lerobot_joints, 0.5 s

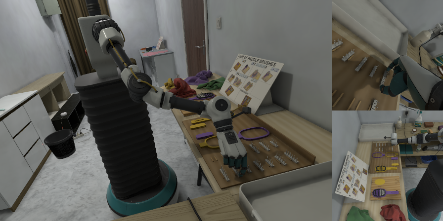R joints 6 48 53 12 -65 88, 284 -737 32, 0 0 -100, -20 -98 0, 31, tips 15 14 124, 15 78 125, 7 43 65, -10 41 58, -21 40 53. Torso joints 413. Base. Camera -71 -1140 525, 28 86 -42, 92 -36 -14
{"j1.pos": 6.0, "j2.pos": 48.1, "j3.pos": 53.3, "j4.pos": 12.0, "j5.pos": -65.2, "j6.pos": 88.5, "grip.pos": 33, "thumb_x.pos": 14.8, "thumb_y.pos": 14.1, "thumb_z.pos": 124.2, "index_x.pos": 15.3, "index_y.pos": 77.8, "index_z.pos": 125.3, "middle_x.pos": 6.6, "middle_y.pos": 43.4, "middle_z.pos": 65.0, "ring_x.pos": -9.8, "ring_y.pos": 40.9, "ring_z.pos": 58.1, "little_x.pos": -21.3, "little_y.pos": 40.0, "little_z.pos": 53.0, "t1.pos": 413.2, "forward.pos": 0.0, "left.pos": 0.0, "turn_left.pos": 0.0}

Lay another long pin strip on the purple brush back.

{"j1.pos": -11.1, "j2.pos": 59.7, "j3.pos": 78.2, "j4.pos": 23.1, "j5.pos": -70.8, "j6.pos": 93.7, "grip.pos": 17, "thumb_x.pos": 15.1, "thumb_y.pos": 30.0, "thumb_z.pos": 122.1, "index_x.pos": 16.1, "index_y.pos": 62.2, "index_z.pos": 122.4, "middle_x.pos": 6.6, "middle_y.pos": 43.9, "middle_z.pos": 63.3, "ring_x.pos": -9.7, "ring_y.pos": 41.8, "ring_z.pos": 56.4, "little_x.pos": -21.1, "little_y.pos": 40.6, "little_z.pos": 52.1, "t1.pos": 413.2, "forward.pos": 0.0, "left.pos": -0.1, "turn_left.pos": 0.0}
